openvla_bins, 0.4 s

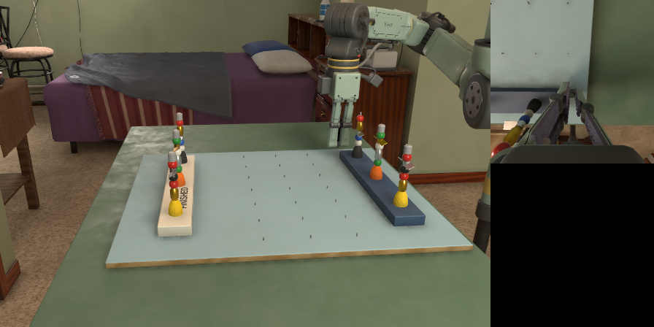R 202 -57 983, 0 93 36, -9 -36 93, 9. Base. Camera 355, 0 -93 -37

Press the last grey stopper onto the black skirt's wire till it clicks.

135 78 91 128 128 128 0 128 128 128
